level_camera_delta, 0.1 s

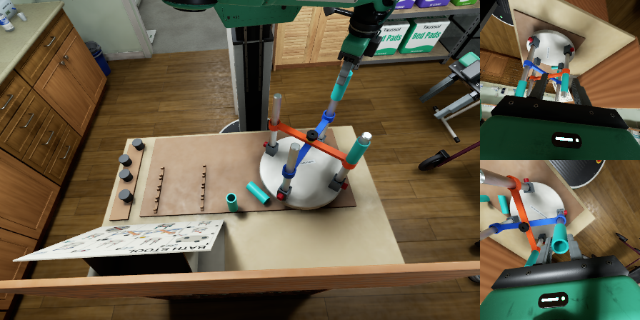R 260 421 532, -2 100 -1, 56 2 83, 31. L 470 451 440, -63 76 -14, 21 0 -98, 50. Base. Camera 766, -5 84 54, 100 5 0

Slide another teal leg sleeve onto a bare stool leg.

R499535500500500500496 L500500500 B500500500
